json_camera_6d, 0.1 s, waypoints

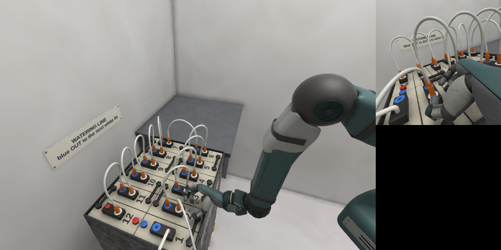R -7 285 619, -81 59 6, -41 -63 66, 16, tips 18 26 107, 17 69 108, 6 44 76. Base. Camera 1479, -1 -84 -54
{"arm": {"position": [-0.007, 0.285, 0.619], "rotation": [-0.424, -0.506, -0.751, -0.415, -0.628, 0.658], "gripper": 0.016, "thumb": [0.018, 0.026, 0.107], "index": [0.017, 0.069, 0.108], "middle": [0.006, 0.044, 0.076]}, "base": [0.000, 0.000, 0.000]}

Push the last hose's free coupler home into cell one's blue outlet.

{"arm": {"position": [0.002, 0.278, 0.605], "rotation": [-0.453, -0.420, -0.786, -0.457, -0.648, 0.610], "gripper": 0.016, "thumb": [0.018, 0.025, 0.107], "index": [0.017, 0.070, 0.108], "middle": [0.007, 0.044, 0.075]}, "base": [0.000, 0.000, -0.001]}
